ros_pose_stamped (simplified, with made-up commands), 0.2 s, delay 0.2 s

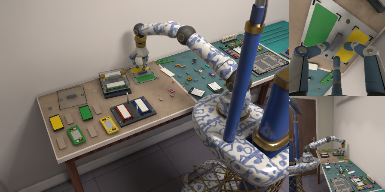R 685 123 54, 0 0 -100, 98 -20 0, 35, tips 0 -26 146, 22 13 146, -22 13 146. Base. Camera -569 886 1046, 65 -40 -64, -55 -83 -4
pose: {position: {x: 0.6848, y: 0.1229, z: 0.0543}, orientation: {x: 0.774, y: 0.633, z: 0.000, w: 0.003}}
gripper: {position: 0.0347}
thumb: {thumb_x: 0.0000, thumb_y: -0.0256, thumb_z: 0.1464}
index: {index_x: 0.0217, index_y: 0.0131, index_z: 0.1460}
middle: {middle_x: -0.0218, middle_y: 0.0125, middle_z: 0.1461}
base: {forward: 0.0000, left: 0.0000, turn_left: 0.000}

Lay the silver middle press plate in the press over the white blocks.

pose: {position: {x: 0.6849, y: 0.1230, z: 0.0238}, orientation: {x: 0.777, y: 0.630, z: 0.001, w: -0.002}}
gripper: {position: 0.0352}
thumb: {thumb_x: 0.0000, thumb_y: -0.0258, thumb_z: 0.1463}
index: {index_x: 0.0220, index_y: 0.0133, index_z: 0.1461}
middle: {middle_x: -0.0221, middle_y: 0.0127, middle_z: 0.1462}
base: {forward: 0.0000, left: 0.0001, turn_left: 0.000}
